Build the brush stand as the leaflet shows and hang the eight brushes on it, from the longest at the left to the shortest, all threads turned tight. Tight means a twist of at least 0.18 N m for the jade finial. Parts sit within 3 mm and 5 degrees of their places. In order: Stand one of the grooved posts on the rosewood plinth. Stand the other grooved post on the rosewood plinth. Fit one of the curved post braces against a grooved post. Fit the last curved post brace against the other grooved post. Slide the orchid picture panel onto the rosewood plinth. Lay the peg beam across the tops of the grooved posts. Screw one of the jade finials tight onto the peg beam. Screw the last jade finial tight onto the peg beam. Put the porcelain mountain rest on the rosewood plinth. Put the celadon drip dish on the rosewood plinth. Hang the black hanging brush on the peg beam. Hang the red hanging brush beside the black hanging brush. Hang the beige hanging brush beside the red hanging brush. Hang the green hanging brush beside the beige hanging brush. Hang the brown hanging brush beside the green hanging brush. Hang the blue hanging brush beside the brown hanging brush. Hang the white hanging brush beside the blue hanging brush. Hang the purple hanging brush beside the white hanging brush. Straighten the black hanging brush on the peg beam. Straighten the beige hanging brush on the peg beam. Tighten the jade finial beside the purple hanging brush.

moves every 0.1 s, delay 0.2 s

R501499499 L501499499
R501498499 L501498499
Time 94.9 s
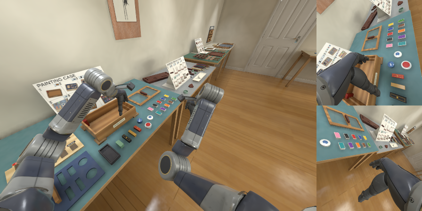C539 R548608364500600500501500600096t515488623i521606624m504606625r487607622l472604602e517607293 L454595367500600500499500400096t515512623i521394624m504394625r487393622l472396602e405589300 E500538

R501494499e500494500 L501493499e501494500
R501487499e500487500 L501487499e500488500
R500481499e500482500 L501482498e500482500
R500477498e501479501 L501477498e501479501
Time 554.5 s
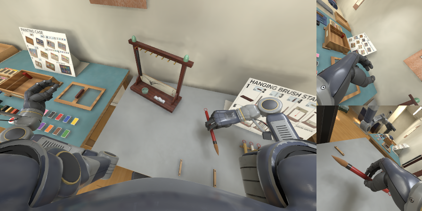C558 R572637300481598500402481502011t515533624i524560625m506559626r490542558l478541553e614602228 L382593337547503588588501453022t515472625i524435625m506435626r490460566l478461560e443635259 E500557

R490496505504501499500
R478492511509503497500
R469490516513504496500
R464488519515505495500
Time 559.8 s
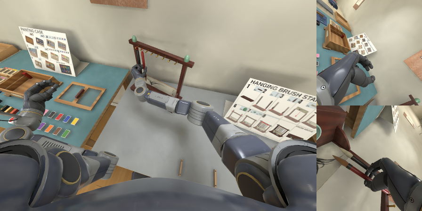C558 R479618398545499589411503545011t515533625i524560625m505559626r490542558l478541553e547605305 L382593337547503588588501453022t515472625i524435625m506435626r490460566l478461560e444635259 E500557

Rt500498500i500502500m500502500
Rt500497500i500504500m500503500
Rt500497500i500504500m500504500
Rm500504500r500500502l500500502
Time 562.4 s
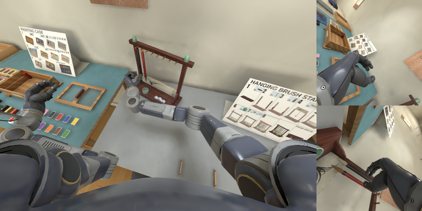C558 R471619382545499589411503545021t515528625i524565626m507565626r490540566l479539559e545609301 L382593337547503588588501453022t515472625i524435625m506435626r490460566l478461560e444635259 E500557

hold
R501499499
B496501500
B485504500
B470509499
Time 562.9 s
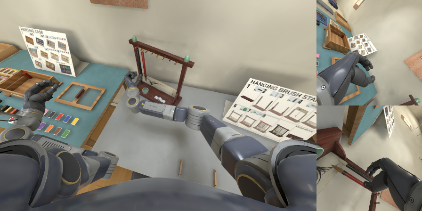C558 R471619381545499589411503545021t515528625i524565626m507565626r490540566l479539559e545609301 L382593337547503588588501453022t515472625i524435625m506435626r490460566l478461560e444635258 E500557

B457513499
B450515499
B450515499
B455514499
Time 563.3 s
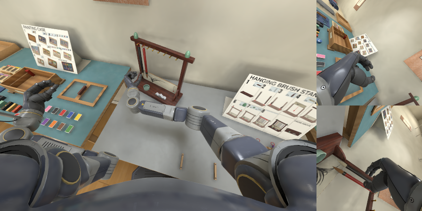C558 R470619380545499589411503545021t515528625i524565626m507565626r490540566l479539559e544609299 L382593335547504588588501453022t515472625i524435625m506435626r490460566l478461560e443634257 E500557

B465510499
B480506500
hold
hold
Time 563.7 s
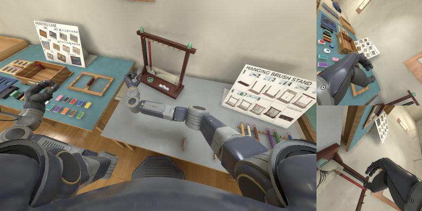C558 R471618382545498589411503545021t515528625i524565626m507565626r490540566l479539559e546609303 L382593337547503588588501453022t515472625i524435625m506435626r490460566l478461560e445635260 E500557

hold
hold
hold
hold
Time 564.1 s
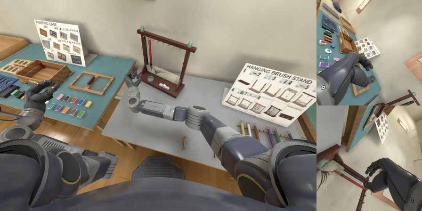C558 R471619382545499589411503545021t515528625i524565626m507565626r490540566l479539559e545609300 L382593337547504588588501453022t515472625i524435625m506435626r490460566l478461560e444634258 E500557

hold
hold
hold
hold
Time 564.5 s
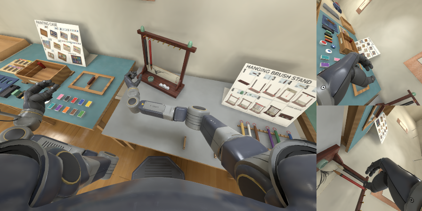C558 R471618382545499589411503545021t515528625i524565626m507565626r490540566l479539559e545609302 L382593337547503588588501453022t515472625i524435625m506435626r490460566l478461560e444635259 E500557

R513501492496499499500
R525503486491499498500
R536505482488499497500
R543507479486498496500
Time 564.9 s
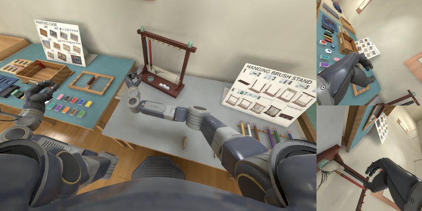C558 R474619380544502590410506544021t515528625i524565626m507565626r490540566l479539559e551612300 L382593337547503588588501453022t515472625i524435625m506435626r490460566l478461560e444635259 E500557

R546507476484498496500e542512483
R547507475484498496500e540509482
R548508476483498496500e538507480
R549508476483499496500e535505479
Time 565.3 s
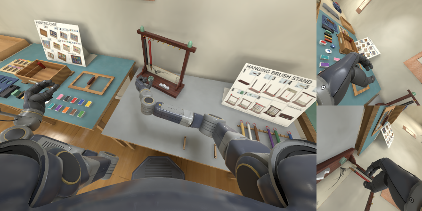C558 R492623370542520589410519538021t515528625i524565626m507565626r490540566l479539559e569617291 L382593337547503588588501452022t515472625i524435625m506435626r490460566l478461560e444635259 E500557

R548508475483499496500
R548508475484498497500
R548508476484499499500
R548509476484500500500
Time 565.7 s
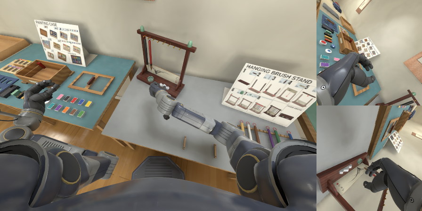C558 R510627361541536584410531530021t515528625i524565626m507565626r490540566l479539559e580619284 L382592337547503588588501453022t515472625i524435625m506435626r490460566l478461560e444635259 E500557

R549509476485500500500e532494471
R549509476486500501500
R549509477485500502500
R549509477485500502500
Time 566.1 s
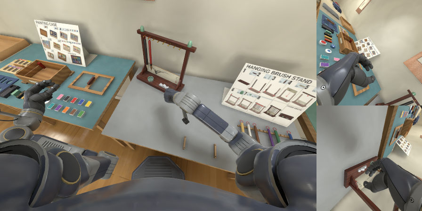C558 R533632348539556573409537519021t515528625i524565626m507565626r490540566l479539559e597618266 L382593337547503588588501453022t515472625i524435625m506435626r490460566l478461560e444635259 E500557

R549509477486500503500
R549510476487501504500
R549510476487502506500
R549510476488502507500
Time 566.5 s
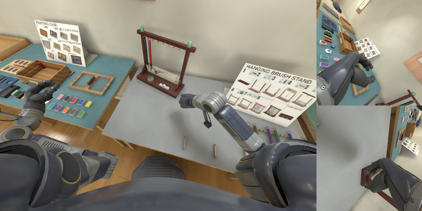C558 R553636338535571561407536511021t515528625i524565626m507565626r490540566l479539559e607613250 L382593337547503588588501453022t515472625i524435625m506435626r490460566l478461560e443635259 E500557

R550509477489503508500
R550509477489503508500
R549509477489503509500
R549510477489503509500
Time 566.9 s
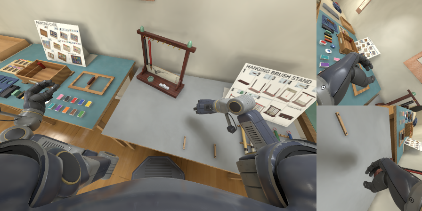C558 R571640328529582549404528509021t515528625i524565626m507565626r490540566l479539559e610610237 L382593337547503588588501453022t515472625i524435625m506435626r490460566l478461560e443635259 E500557

R549510477489504510500
R549509476490505511500
R548509476490505512500
R548509477490505512500
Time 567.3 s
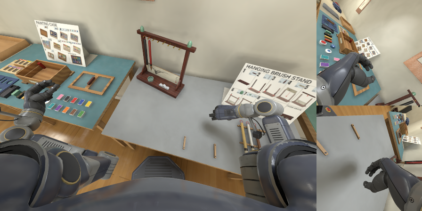C558 R592645317518593534402515510021t515528625i524565626m507565626r490540566l479539559e611606227 L382593337547503588588501453022t515472625i524435625m506435626r490460566l478461560e443635259 E500557

R548510477491505512500e510488503
R548510477491506512500
R547509478491506512500
R544509479491505511500
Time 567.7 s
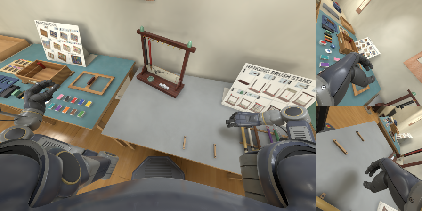C558 R615650305499598518402496517021t515528625i524565626m507565626r490540566l479539559e614601226 L382592337547503588588501453022t515472625i524435625m506435626r490460566l478461560e443635259 E500557

R538508481492504509500
R529506485494503507500
R516503492497502503500
hold
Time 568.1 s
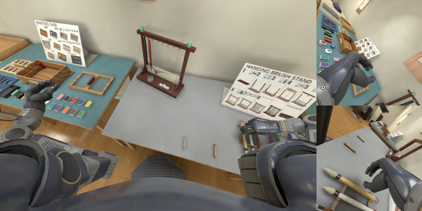C558 R631653297484598508405483525021t515528625i524565626m507565626r490540566l479539559e618598233 L382592337547504588588501453022t515472625i524435625m506435626r490460566l478461560e443635259 E500557

hold
hold
hold
hold
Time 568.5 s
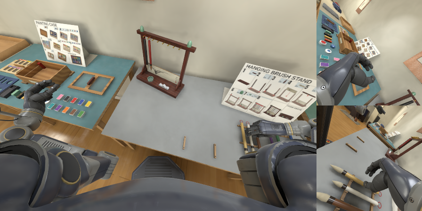C558 R635654295481598506406481527021t515528625i524565626m507565626r490540566l479539559e619596236 L382592337547503588588501453022t515472625i524435625m506435626r490460566l478461560e443635259 E500557

R499501498
R498501498
hold
hold
hold
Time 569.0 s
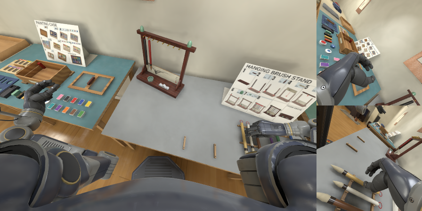C558 R635654295482598506406481527021t515528625i524565626m507565626r490540566l479539559e619597235 L382592337547504588588501453022t515472625i524435625m506435626r490460566l478461560e443635259 E500557

R500506500e501498503
R499512500499500500500
R499516500
R499518500
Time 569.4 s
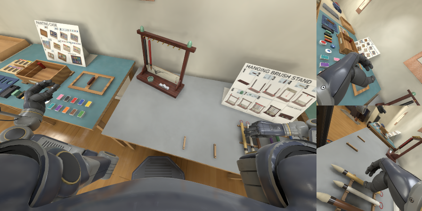C558 R635657295482598506406481527021t515528625i524565626m507565626r490540566l479539559e619596236 L382593337547503588588501453022t515472625i524435625m506435626r490460566l478461560e443635259 E500557

R499516499
R499513499
R500509499
R500505499t500506500i500495500m500495500
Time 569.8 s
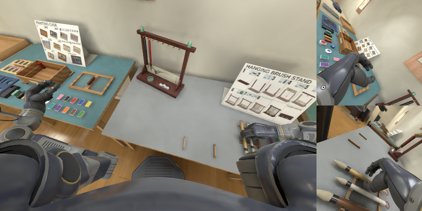C558 R634664295481598505406481527021t515528625i524565626m507565626r490540566l479539559e618598239 L382593337547504588588501453022t515472625i524435625m506435626r490460566l478461560e443635259 E500557

R499502499t500507500i500494500m500494500
Rt500507499i499494499m500494499
Rt500502499i499493499m500494499
Rt500506498i499497499m500497499
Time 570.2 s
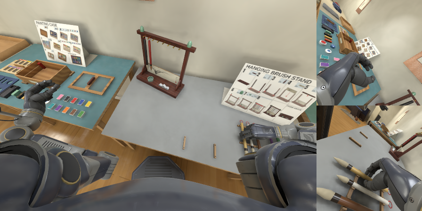C558 R635666295482598505406481527012t515533625i524560626m507561626r490540566l479539559e618599240 L382593337547504588588501453022t515472625i524435625m506435626r490460566l478461560e443635259 E500557

Rt501510497m499497498r500500497l500500498
hold
Rt501509498i500497499r500500497l500500497
Rt501508498r500500497
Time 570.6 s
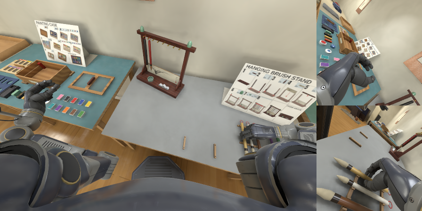C558 R635666295482598505406481527011t515533624i524560626m506560626r490540564l479539558e618599240 L382593337547503588588501453022t515472625i524435625m506435626r490460566l478461560e443635259 E500557

Rr500500497l500500498
Ri499496499r500500497l500501498
hold
hold
Rr500501499l500501499
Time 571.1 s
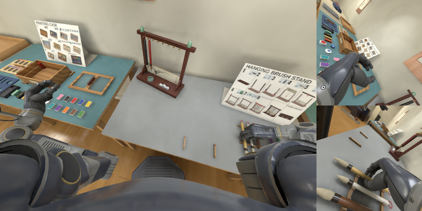C558 R635666295482598505406481527011t515534625i524560626m506560625r490540559l478541554e618599240 L382593337547504588588501453022t515472625i524435625m506435626r490460566l478461560e443635259 E500557

R499499500
hold
Rt500507498r500501499
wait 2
R500493499
R500486499
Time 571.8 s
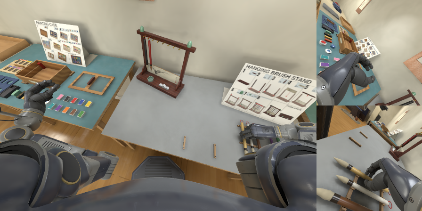C558 R634666295482598505406481527011t515534625i524560626m506560625r490542558l478541553e618599240 L382593337547503588588501453022t515472625i524435625m506435626r490460566l478461560e443635259 E500557

R500478499
R499472499e505490490
R499471499
R499476499
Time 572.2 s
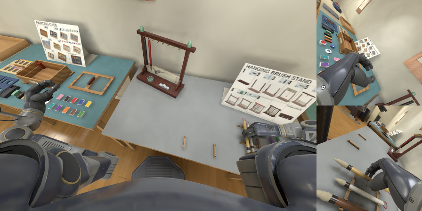C558 R635658295482598505406481527011t515534625i524560626m506560625r490542558l478541553e619597237 L382593337547503588588501453022t515472625i524435625m506435626r490460566l478461560e443635259 E500557

R499486499
R500495499
hold
hold
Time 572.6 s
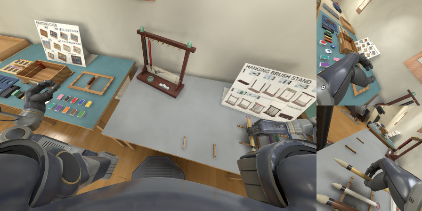C558 R634651295482598505406481527011t515534625i524560626m506560625r490542558l478541553e619595235 L382593337547503588588501453022t515472625i524435625m506435626r490460566l478461560e443635259 E500557

R488497506502500496500
R475493514504501492500
R464491520505502488500e490510478
R458489523506502486500e490509480
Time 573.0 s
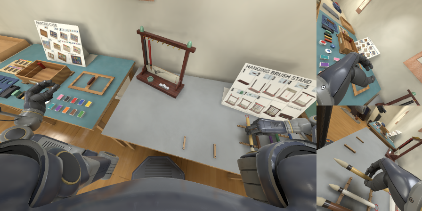C558 R631651297486599507405485527011t514534625i524560626m506560625r490542558l478541553e618596233 L382593337547504588588501453022t515472625i524435625m506435626r490460566l478461560e443635259 E500557

R455489526507501485500e490510486
R454489527508501484500e492510493
R452489528508502484500e495508499
R452488528508502484500
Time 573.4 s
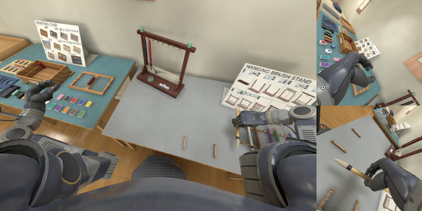C558 R612646310511598516405506529011t514534625i524560626m506560625r490542558l478541553e614601225 L382593337547503588588501453022t515472625i524435625m506435626r490460566l478461560e443635259 E500557

R452488527509501486500
R452489526509501487500
R452489525509501488500
R453489525510501489500
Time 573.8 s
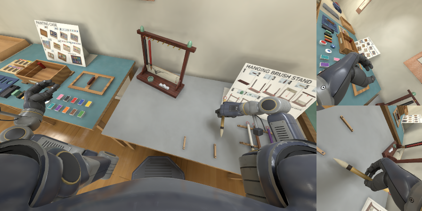C558 R592641323534590527409524533011t514534625i524560626m506560625r490542558l478541553e614603231 L382592337547503588588501453022t515472625i524435625m506435626r490460566l478461560e443635259 E500557

R454489525511501489500
R453490525511500490500
R453490526511500491500
R454490526512500492500
